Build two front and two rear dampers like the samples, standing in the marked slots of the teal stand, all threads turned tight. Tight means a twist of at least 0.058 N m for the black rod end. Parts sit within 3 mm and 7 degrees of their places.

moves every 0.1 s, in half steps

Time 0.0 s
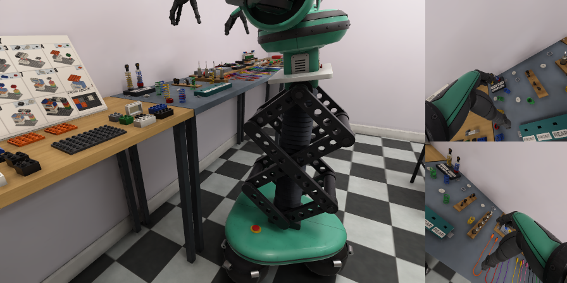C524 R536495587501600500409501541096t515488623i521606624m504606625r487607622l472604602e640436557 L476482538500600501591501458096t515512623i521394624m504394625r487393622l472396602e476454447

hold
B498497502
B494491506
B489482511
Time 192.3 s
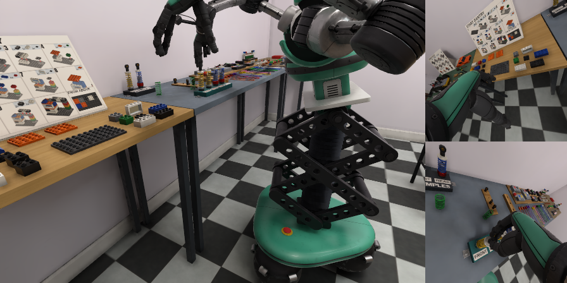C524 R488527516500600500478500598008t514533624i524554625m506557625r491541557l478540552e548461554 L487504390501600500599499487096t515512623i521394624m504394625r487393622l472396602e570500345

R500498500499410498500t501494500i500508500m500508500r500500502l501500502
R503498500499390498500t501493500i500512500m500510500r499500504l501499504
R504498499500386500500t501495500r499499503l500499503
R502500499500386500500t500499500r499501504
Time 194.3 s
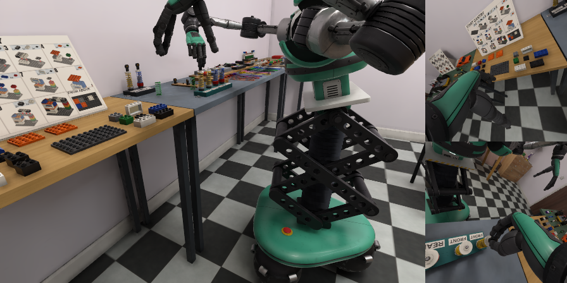C524 R489526517501600500530499405007t515535624i524556626m506557625r490540566l479539559e551490573 L487504390501600500599500487096t515512623i521394624m504394625r487393622l472396602e570500345

Rt500504500i500494500m500495500
Rt500499500i500498499m500497500
Rt501506498i499496498m500498498
R500500500500504500500t502513496i498495497m500496497r500500497l500500498
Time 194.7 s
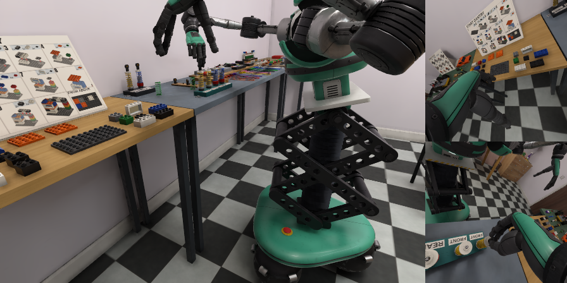C524 R489526516501600500530500405005t515534625i524553626m506555626r490540566l479539559e551490573 L487504390501600500599499487096t515512623i521394624m504394625r487393622l472396602e570500345

R500500500501542502500t502517494i498493497m499495497l501500497
R500500500503584500500m499494497r500500497
R501500502500608500500t502515495i498492497m499493497r500500497l501501498e576482560
R501498502498614501500r500500497l501500498
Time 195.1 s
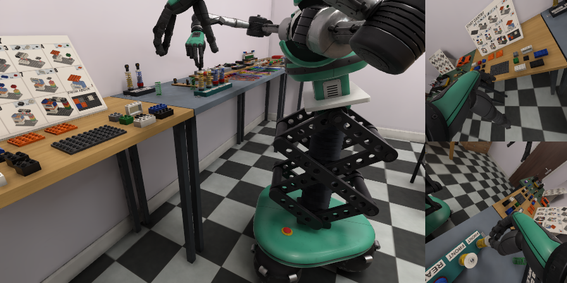C524 R489527516501600501471501404003t515536624i524554625m506555625r490540562l479540556e561489581 L487504390501600500599499487096t515512623i521394624m504394625r487393622l472396602e570500345

R500498500500610503500r500500497l500500498
R500500497500604503500
R500500497498600501500r500501497l500500498e532454509
R502500499498598501500
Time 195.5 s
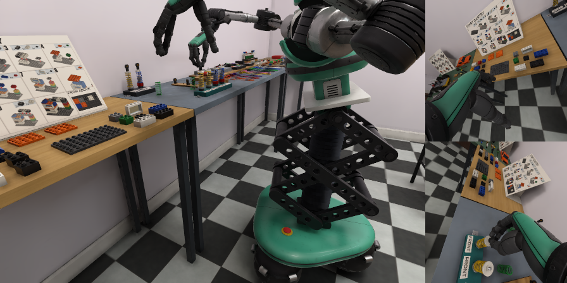C524 R489527516501600500414501449003t515536624i524554625m506555625r490540559l479540553e571481586 L487504390501600500599499487096t515512623i521394624m504394625r487393622l472396602e570500345

R500500500500602500500r500501498l500501498
R499500498500608500500
R497500500500612500500r500501499l500501499e451452449
R497500500500614500500
